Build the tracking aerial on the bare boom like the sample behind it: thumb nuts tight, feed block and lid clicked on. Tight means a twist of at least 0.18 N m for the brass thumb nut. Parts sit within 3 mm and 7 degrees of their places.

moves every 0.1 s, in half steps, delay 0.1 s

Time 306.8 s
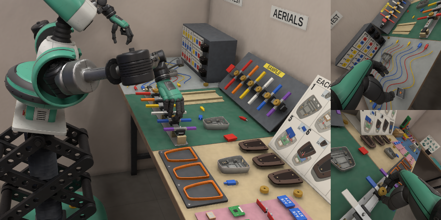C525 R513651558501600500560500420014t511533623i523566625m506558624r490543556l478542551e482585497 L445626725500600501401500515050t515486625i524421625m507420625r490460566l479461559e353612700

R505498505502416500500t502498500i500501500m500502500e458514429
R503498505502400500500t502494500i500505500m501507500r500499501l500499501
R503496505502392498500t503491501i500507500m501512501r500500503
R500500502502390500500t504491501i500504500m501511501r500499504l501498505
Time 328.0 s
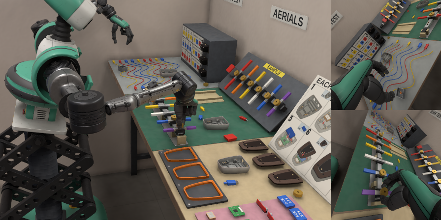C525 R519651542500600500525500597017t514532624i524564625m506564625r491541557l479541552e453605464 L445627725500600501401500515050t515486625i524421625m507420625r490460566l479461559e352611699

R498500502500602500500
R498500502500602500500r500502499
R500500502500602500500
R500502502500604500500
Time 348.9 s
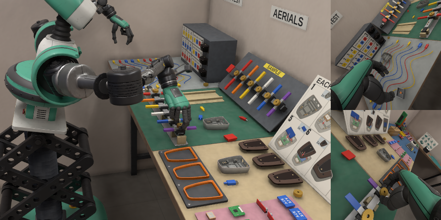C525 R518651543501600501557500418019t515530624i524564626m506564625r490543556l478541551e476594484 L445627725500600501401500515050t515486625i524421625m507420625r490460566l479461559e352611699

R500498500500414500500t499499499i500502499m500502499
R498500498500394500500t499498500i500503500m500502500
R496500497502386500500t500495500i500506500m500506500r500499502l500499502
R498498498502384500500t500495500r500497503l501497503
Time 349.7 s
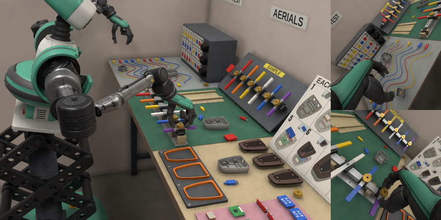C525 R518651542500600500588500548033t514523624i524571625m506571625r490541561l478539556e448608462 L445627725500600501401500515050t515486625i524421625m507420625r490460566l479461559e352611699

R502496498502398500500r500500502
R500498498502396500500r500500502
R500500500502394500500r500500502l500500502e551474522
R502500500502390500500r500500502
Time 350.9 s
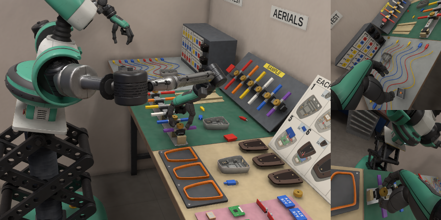C525 R519651543501600501402500521034t515523624i524571625m506571625r490540566l479539559e479596487 L445626725500600501401500515050t515486625i524421625m507420625r490460566l479461559e352612700

R500500500498402500500
R500500500498446500500
R500500500498482498500
R498500498
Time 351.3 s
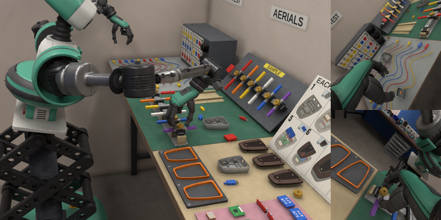C525 R519651543500600501406500466034t515523624i524571625m506571625r490540566l479539559e484595496 L445627725500600501401500515050t515486625i524421625m507420625r490460566l479461559e352612700

hold
hold
R500500500500504500500t500503500i500496500m500496500
R500500498500506500500t500509500i500491500m500490500
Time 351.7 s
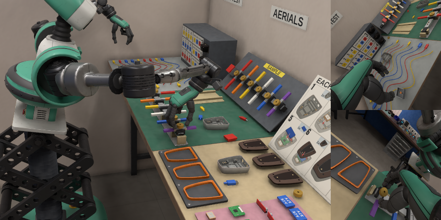C525 R519651543501600501406501465034t515523624i524571625m506571625r490540566l479539559e484595496 L445627725500600501401500515050t515486625i524421625m507420625r490460566l479461559e352612700

R500500498500510500500t500510500i500489500m500489500
R500500498500516500500t500503500i499499500m500499500
R500500500500530500500t501507498i499498499m500498498r500501498l500501498e495500491
R502500500500548500500t502515495i498494497m500494496r500500497l501500497
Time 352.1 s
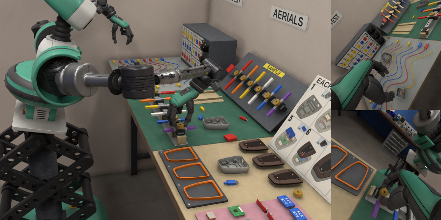C525 R519651542501600500403501475021t515529624i524565626m506565626r490540566l479539559e484595495 L445627725500600501401500515050t515486625i524421625m507420625r490460566l479461559e352612700

R500500498500576500500t502516495r500500497l501501497e483502469
R498498498500600500500t502516495i499490497m499491497r500500497l501501498
R499498496500614500500r500500497l501501498
R498498498502616500500r500500497l500500498e439516422
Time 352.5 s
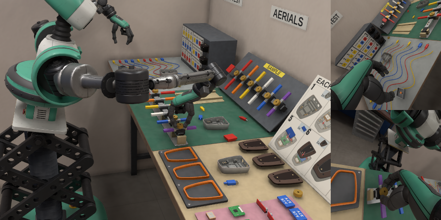C525 R519651542501600499406501534017t514532623i524564625m506563624r490540562l479540556e480596489 L445627725500600501401500515050t515486625i524421625m507420625r490460566l479461559e352611700

R498498498502616500500t503516495r500500497l500500498
R498498498500616500500l500500498
R498498498500618500500r500501497l500501498
R498500500500616498500
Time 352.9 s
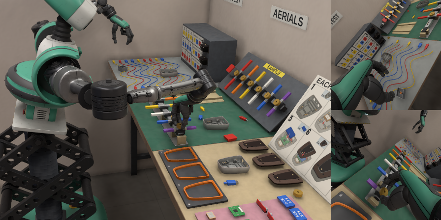C525 R519651542500600499464501593017t514532623i524564625m506563624r490540559l479540553e467600473 L445627725500600501401500515050t515486625i524421625m507420625r490460566l479461559e352612700

R496500499500612498500
R496500501500608498500t504516495r499501499l500501499
R498500502500604498500
R498500502500602498500
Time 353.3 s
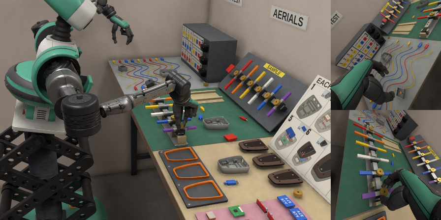C525 R519651542500600500543500590017t514531624i524564625m506563624r490542557l478542551e450607463 L445627725500600501401500515050t515486625i524421625m507420625r490460566l479461559e352612700

R498500502500602498500m500493498r500502499
R498500502500602500500
R499500504498602500500
R499500504498608500500e566468531
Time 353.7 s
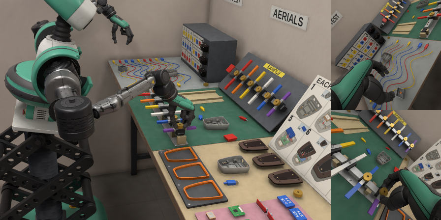C525 R518651542499600501593500537017t515531624i524564625m506563625r490543556l478542551e446609461 L445627725500600501401500515050t515486625i524421625m507420625r490460566l479461559e352612700

R501498504498614498500
R502498502496616499500
R502500502496618499500
R502498502496618499500
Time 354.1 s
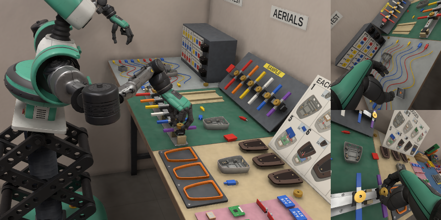C525 R518651542500600502590501457017t515531624i524564625m506562625r490543556l478542551e462602470 L445627725500600501401500515050t515486625i524421625m507420625r490460566l479461559e352611699

R502498502496602499500
R502498502498560500500t502518494
Re511452522
hold
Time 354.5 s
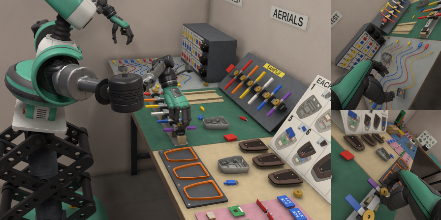C525 R518652543501600501551501414017t514531624i524564625m506563625r490543556l478542551e477599484 L445627725500600501401500515050t515486625i524421625m507420625r490460566l479461559e352611699

R500498498498500502500
hold
hold
R500498500500494500500t502511497i499494499m500496499
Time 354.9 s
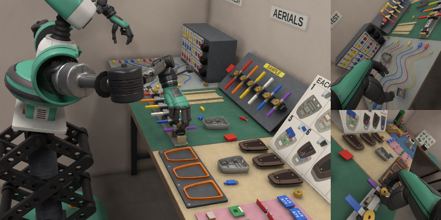C525 R518652543500600501551500414017t514531624i524564625m506563625r490543556l478542551e477593485 L445627725500600501401500515050t515486625i524421625m507420625r490460566l479461559e352611699

R500498500500486500500t501503500i500499500m500499500
R500496500500464500500t500499500i500501500m500501500
R500496500500440500500t499499500m500501500
R500498500500414500500t499498499i500502499m500502499
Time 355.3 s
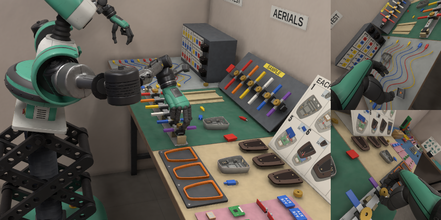C525 R518651543500600500566500425020t515529624i524565625m506564625r490543556l478542551e475594482 L445627725500600501401500515050t515486625i524421625m507420625r490460566l479461559e352611699

R498500498502394500500t500498500i500502500m500502500
R498500498502386498500t500494500i500505500m500506500r500499502l500499501
R498498498502386498500m500506500r500496504l500500503
R498498498500388498500t501496500r500499505l500499504
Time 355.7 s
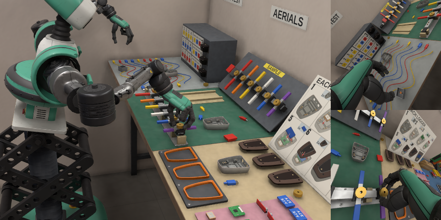C525 R518651542500600500600500491028t514525624i524569625m506569625r490543557l478541552e459602468 L445627725500600501401500515050t515486625i524421625m507420625r490460566l479461559e352611699

R500500498502392500500m501501500r500499503l501497504e438536470
R500500498502396500500m501500500r500501504l501498505 Le498498498
R502500498502398500500i500501500r500500504
R502496498502398500500
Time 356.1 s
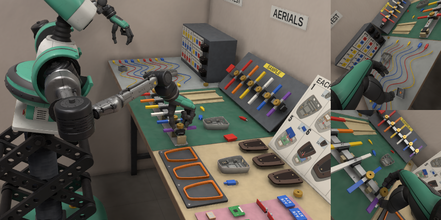C525 R518651542500600499577500564033t515523624i524570625m506571625r490541562l479539557e446609461 L445627725500600501401500515050t515486625i524421625m507420625r490460566l479461559e352611699

R500500500502398500500r500500502l500500501
R502498500502394500500l500500501e551476522
R502500500502390502500r500499501e569464537 Le498496498
R502498500502386500500r500499501
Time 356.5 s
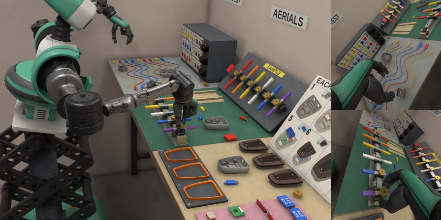C525 R519651542500600500512500599033t515523624i524571625m507571625r490541565l478539559e452606464 L445626725500600501401500515050t515486625i524421625m507420625r490460566l479461559e352611699

R502500500502384500500e586464560
R502500502500384500500
R502498502500384500500e579474577
R500498502500384500500
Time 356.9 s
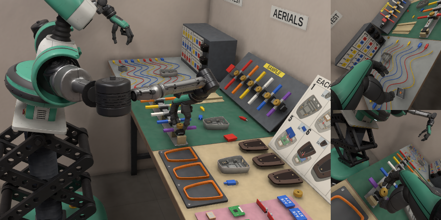C525 R519651542501600501434500575033t515523624i524571625m507571625r490540566l478539560e469599476 L445627725500600501401500515050t515486625i524421625m507420625r490460566l479461559e352611699

R500500500498384500500e557480576
R500502500498384498500
R500502502498384498500
R500500502498402500500e522490542
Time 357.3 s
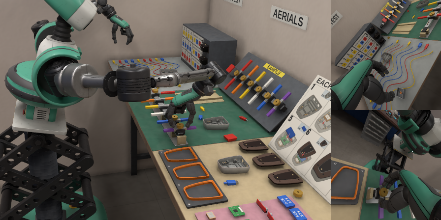C525 R519651542501600502400501500033t515523624i524571625m507571625r490540566l478539560e481595491 L445627725500600501401500515050t515486625i524421625m507420625r490460566l479461559e352611699

R500500500496444499500
hold
hold
hold
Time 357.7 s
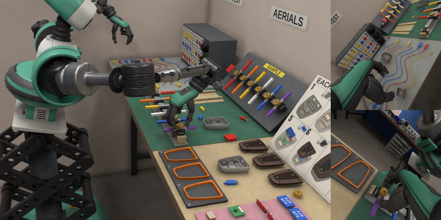C525 R519651543501600500406501465033t515523624i524571625m507571625r490540566l478539560e484594496 L445627725500600501401500515050t515486625i524421625m507420625r490460566l479461559e352611699

R500500500500504500500t500503500i500497500m500496500
R500498500500506500500t500509500i500491500m500490500
R500498498500510500500t500510500i500490500m500490500
R500500498500516500500i500496500m500495500
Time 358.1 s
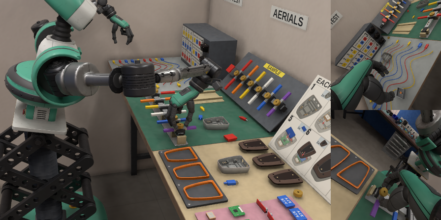C525 R519651543500600500405500468022t515528624i524566625m507565626r490540566l478539560e484594496 L445627725500600501401500515050t515486625i524421625m507420625r490460566l479461559e352611699

R500500498500530500500t500499500i499501500m500498499
R500500498500548500500t502511497i499496499m499492497r500500499l501500499
R500502498500576500500t503523492i498489497m499486494r500500497l501500497e481502467
R500502498500602500500t504531487i498485495m499482492
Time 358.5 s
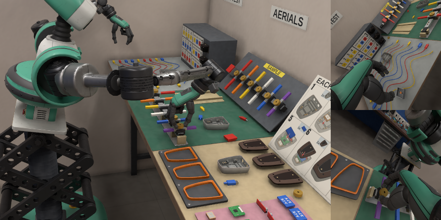C525 R519651542500600500400500496018t515531624i524563625m506564626r490540565l479539559e483595494 L445627725500600501401500515050t515486625i524421625m507420625r490460566l479461559e352611699

R500500498500614500500t503529487r500500497l501500497
R500500498502616500500t503530487i498485495m499481492r500500497l500500498e441514424
R500500498500616498500m498481491l500500498
R498500500500616498500r500500497l500500498
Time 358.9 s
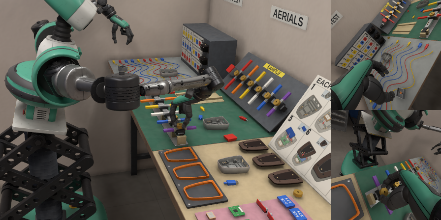C525 R519651542500600500429500570016t515532624i524562625m508564626r490540561l479539555e474597481 L445626725500600501401500515050t515486625i524421625m507420625r490460566l479461559e352611699

R498500500500616498500l500501498
R500500498500616500500r500501497l500501498
R500500500500612500500
R498500500500608498500t504527488m500484493l500501498
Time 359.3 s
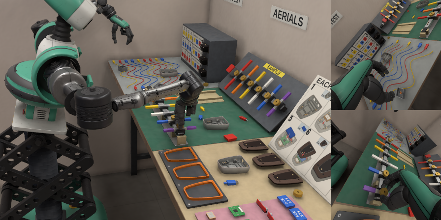C525 R519651542499600499506501600015t515532624i525562625m505562625r490540558l479540553e458603467 L445627725500600501401500515050t515486625i524421625m507420625r490460566l479461559e352611699

R498500500500604498500t504527489i496486495r499501499
R500500502500602500500t504526489
R500500502500602500500m501485493r500501499l500501499
R500500500500602500500i497486495r500501499
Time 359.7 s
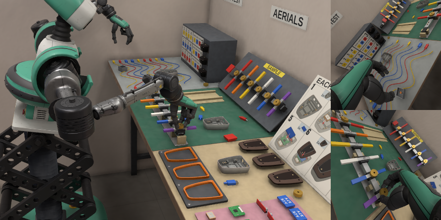C525 R518651542500600500573500569015t514532624i524562625m504562625r490541557l478541551e446609461 L445627725500600501401500515050t515486625i524421625m507420625r490460566l479461559e352611699

R500500500500604500500m501486494
R500500502500610500500e564468530
R502500502500616500500
R502500500498618500500
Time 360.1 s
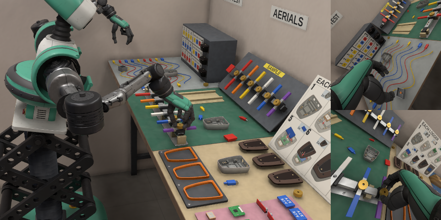C525 R518651542500600501600500498015t512532623i524562625m506563626r490542556l478542551e452606464 L445626725500600501401500515050t515486625i524421625m507420625r490460566l479461559e352611699

R502500500498618502500t508525490i498488495m500484493r500501500
R502500498498618502500
R502500498498604502500
R500498500498562502500t512525491i497491497
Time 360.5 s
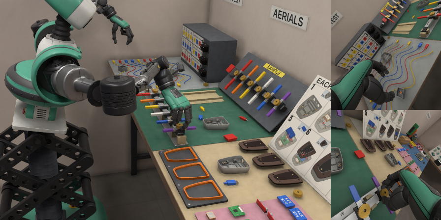C525 R518651543501600501565500424014t508532623i525559624m506563626r490543556l478542551e472599478 L445627725500600501401500515050t515486625i524421625m507420625r490460566l479461559e352610699

Rt514526490e511452522
R498498498502488500500e491502491
Rt516526490m499483492
R499502496500496500500
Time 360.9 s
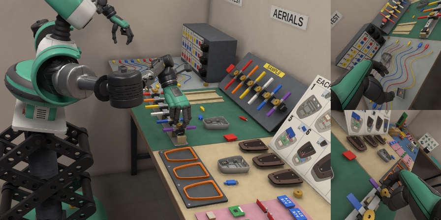C525 R518651543501600501557501418015t509532623i524560624m507564626r490543556l478542551e476596484 L445627725500600501401500515050t515486625i524421625m507420625r490460566l479461559e352610699

hold
Rt516526490i497490496
Rt509515496i498494498m499490497
R500498498t500501500i500499500m500499500
Rt499499500i500501500m500501500
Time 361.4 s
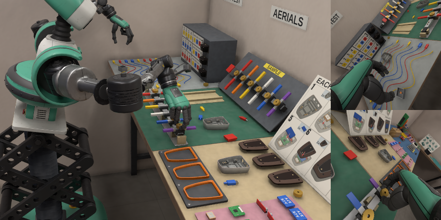C525 R519651543501600501557500418016t510531623i524560625m506564626r490543556l478542551e476599483 L445627725500600501401500515050t515486625i524421625m507420625r490460566l479461559e352611699

Rt500499500i500502500m500501500
Rt501499500i500503500m500502500
R498498500t501498500i500502500m500503500
R500492500t503492500i500509500m500507499r500499502l500499501
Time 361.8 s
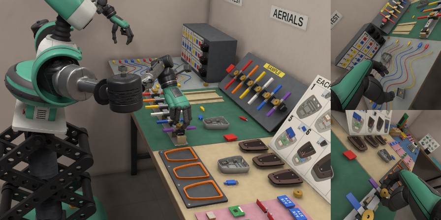C525 R518651543501600501556500417021t509528624i525563625m506566626r490543556l478542551e476599483 L445627725500600501401500515050t515486625i524421625m507420625r490460566l479461559e352611699

R500480500t505491500i499510500m500507499r500499504l501498505
R500468500t504494500r500497505l500498504
R500462500t503498500m500502500r500499506l501498504e496478499
R500468500l501498503e496470501
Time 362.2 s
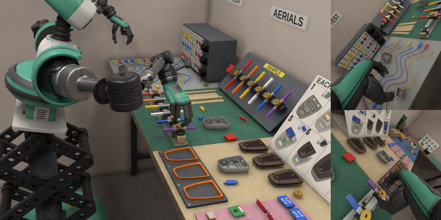C525 R518646543501600501556500417038t513520624i524573625m506573625r490541561l478540555e476598483 L445627725500600501401500515050t515486625i524421625m507420625r490460566l479461559e352611699

Rr500501503l501499503
R498496500t501500501r500500502
R500500500
Rr500499501l500500501
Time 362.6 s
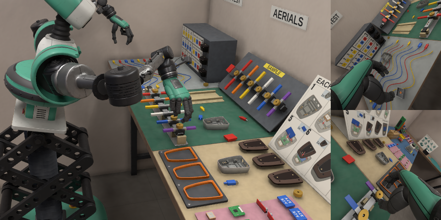C525 R518643543501600501556500417038t515520624i524573625m506573625r490541565l479538558e475594483 L445627725500600501401500515050t515486625i524421625m507420625r490460566l479461559e352610699

B501497502
Rr500500501 B503488508
Rl500501501 B506473518
B509459527
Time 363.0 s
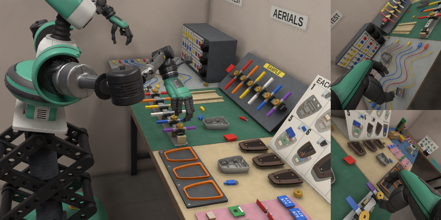C525 R520643543501600500558500418038t515520625i524573625m506573625r490540566l479538559e477594482 L444627724500600500401500513050t515486625i524421625m507420625r490460566l479461559e352610697

B512449533
B513443537
B514442539
B513445537
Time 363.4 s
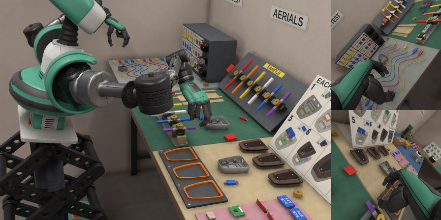C525 R535644536501600501566500425038t515520625i524573625m506573625r490540566l479539560e496594473 L441626709500600501400500503050t515486625i524421625m507420625r490460566l479461559e351610676

B512452532
B509463525
B505476516
B502490507
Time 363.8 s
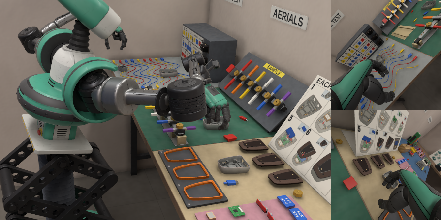C525 R549644532500600501572501431038t515520625i524573625m506573625r490540566l479539560e517594466 L440626696499600501400500494050t515486625i524421625m507420625r490460566l479461559e353610654

hold
hold
hold
hold
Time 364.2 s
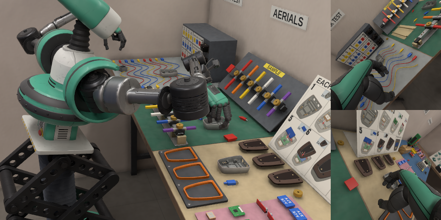C525 R549643533501600501572500431038t515520625i524573625m506573625r490540566l479539560e519594465 L439627697500600500400500494050t515486625i524421625m507420625r490460566l479461559e353610651

hold
hold
hold
hold
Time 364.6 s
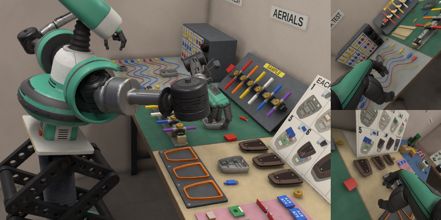C525 R549643533501600501572500431038t515520625i524573625m506573625r490540566l479539560e519594465 L439627696500600501400500494050t515486625i524421625m507420625r490460566l479461559e353610651

hold
R504500501500498500500t500501500i500501501
R517500511499492502500t500503500m500499500
R535502522497482501500t501510498i499496500m500496499r500500498l500500499
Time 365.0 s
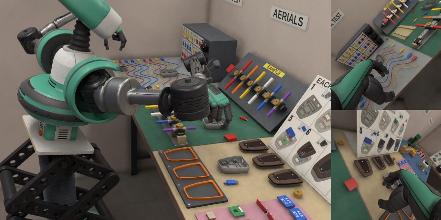C525 R550643533500600501573500432038t515521625i524574625m506573625r490540566l479539560e519594465 L439627696500600501400500494050t515486625i524421625m507420625r490460566l479461559e353610651

R557506537495466502500t500503500i500498500m500499500r499500500l501500500
R573510545494454504500t500498500i500498500m500499500
R582512548494448504500r500500501e512498526
R585512547493446502500e511496528
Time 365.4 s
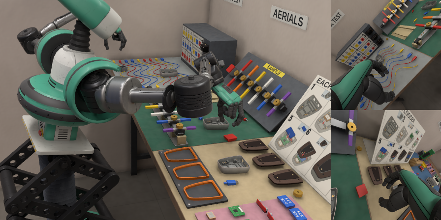C525 R562645541498600497588501453032t515524624i524572626m506571625r490540566l479539560e522594470 L439627696500600501400500494050t515486625i524421625m507420625r490460566l479461559e353610651

R586514544493446502500e511500528
R585516541493446502500e510504525
R581520535494454498500
R573522528495464496500
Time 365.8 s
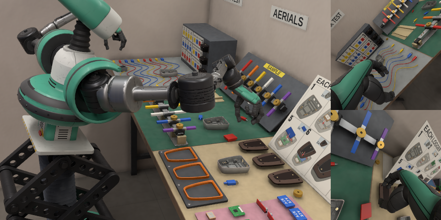C525 R581648550498599490600501490034t515522624i524571626m506571625r490540566l479539560e524594476 L439627696500600501400500494050t515486625i524421625m507420625r490460566l479461559e353610651

R557520518499480497500
R541514511501492498500
R520506503
R506500500
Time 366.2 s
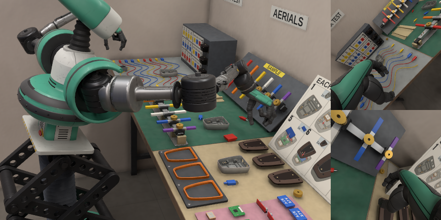C525 R592652554500599488600500503034t515522624i524571626m506571625r490540566l479539560e526596482 L439627696500600501400500494050t515486625i524421625m507420625r490460566l479461559e353610651

hold
R500500500500500500500
hold
hold
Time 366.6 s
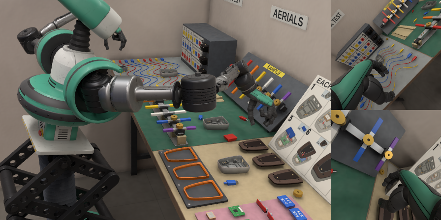C525 R592652554501599488600500503034t515522624i524571626m506571625r490540566l479539560e526597482 L439627696500600501400500494050t515486625i524421625m507420625r490460566l479461559e353610651

R507500503
R517504506
R524508509
R528510511
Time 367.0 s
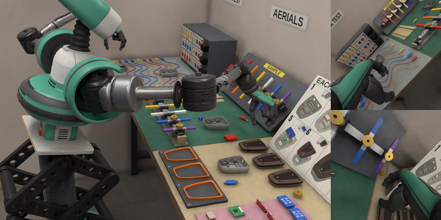C525 R594653554501599488600500503034t515522624i524571626m506571625r490540566l479539560e527597484 L439627696500600501400500494050t515486625i524421625m507420625r490460566l479461559e353610651

R532510512
R534510513e506500534
R537512510
R540514507
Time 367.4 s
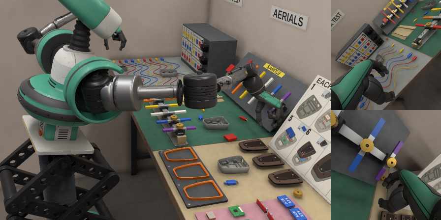C525 R601655557500599488600500503034t515522624i524571626m506571625r490540566l479539560e528598490 L439627696500600501400500494050t515486625i524421625m507420625r490460566l479461559e353610651

R540516502
R540514500
R538512502
R535512505
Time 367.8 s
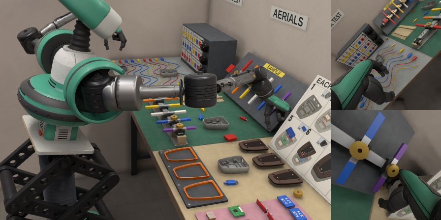C525 R610658558500599488600500503034t515522624i524571626m506571625r490540566l479539560e529601497 L439627696500600501400500494050t515486625i524421625m507420625r490460566l479461559e353610651

R531512503
R528512500
R520514497
R514516497
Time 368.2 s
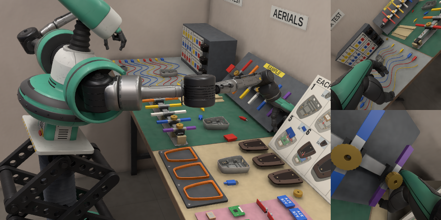C525 R616661558500599488600500503034t515522624i524571626m506571625r490540566l479539560e529604504 L439627696500600501400500494050t515486625i524421625m507420625r490460566l479461559e353610651

R509516499
R503516497
R501512496
R501508498
